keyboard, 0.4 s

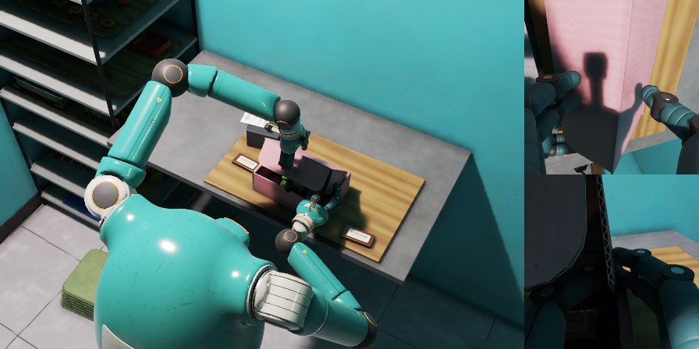R 197 1418 1194, 56 2 83, 83 5 -56, 0, tips 0 -7 146, 12 7 146, -12 9 146. L 96 1333 1241, 17 95 25, 52 -31 80, 55, tips 0 36 146, 12 -36 147, -12 -36 147. Base. Camera 2354, 0 75 66, 100 0 0

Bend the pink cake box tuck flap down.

L> d8 f16 w13 k8 j5 x5 index 0 2 0 middle 0 2 -1
